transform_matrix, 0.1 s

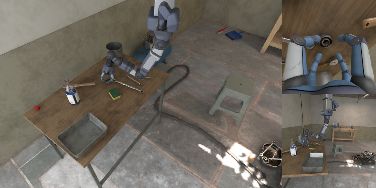R -56 -432 831, -2 -26 -97, -59 -77 22, 67, tips 0 -41 147, 41 0 147, 0 41 147, -42 0 147. Base. Camera 1064 21 1892, -67 -10 -73, -14 99 0
matrix: 0.805 -0.593 -0.024 -0.056 -0.578 -0.773 -0.260 -0.432 0.136 0.223 -0.965 0.831; gripper: 0.067; thumb: 0.000 -0.041 0.147; index: 0.041 0.000 0.147; middle: 0.000 0.041 0.147; ring: -0.042 0.000 0.147
base: 0.000 0.000 0.000

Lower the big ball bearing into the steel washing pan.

matrix: 0.804 -0.594 -0.021 -0.057 -0.585 -0.784 -0.210 -0.432 0.108 0.181 -0.978 0.822; gripper: 0.054; thumb: 0.000 -0.038 0.146; index: 0.035 0.000 0.145; middle: 0.000 0.035 0.145; ring: -0.036 0.000 0.145
